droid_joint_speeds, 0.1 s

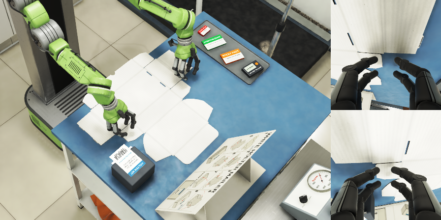R joints 4 9 24 64 38 -92 -69, 619 -190 39, 34 16 -93, -5 99 15, 24, tips 18 -21 146, 18 20 146, -18 20 146, -18 -20 146. L joints 3 14 10 76 39 -96 -66, 615 182 42, 34 -16 -93, 6 99 -15, 36, tips 18 26 147, 18 -26 147, -18 -26 147, -18 26 147. Torso joints 818. Base. Camera 1257 -805 1581, -32 43 -84, 73 68 7

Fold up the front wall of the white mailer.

[-0.33, -0.13, 0.30, 0.07, 0.01, -0.66, 0.69, 0.81, 0.000, 0.000, 0.000, 0.000, 0.000, 0.000, 0.000, 0.000, 0.000, 0.000, 0.000, 0.000, -0.10, -0.71, 0.32, 0.72, 0.07, -0.22, 1.09, 0.71, 0.000, 0.000, 0.000, 0.000, 0.000, 0.000, 0.000, 0.000, 0.000, 0.000, 0.000, 0.000, 0.000, 0.000, 0.000, 0.00]
